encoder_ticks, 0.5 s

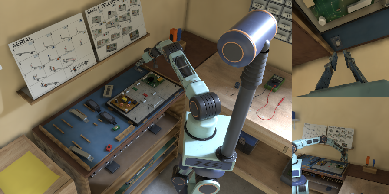R joints 61 77 -16 50 69 32 104, 422 -725 80, 51 -40 -76, 62 79 1, 26. Torso joints 440. Base. Camera 173 936 1299, 9 -73 -68, -99 -14 1
2745,2923,1864,2613,2833,2410,3235,26,440,0,0,2048

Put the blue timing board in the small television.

2762,2967,1886,2583,2841,2405,3195,26,440,0,0,2048
